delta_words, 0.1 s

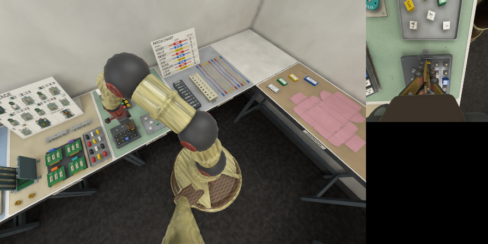R -371 824 384, 0 100 0, 52 0 -86, 0. Camera 883, 0 89 46, 100 0 0

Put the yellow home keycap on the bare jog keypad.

R right 2 down 10 near 1 tipaway 0 open 1
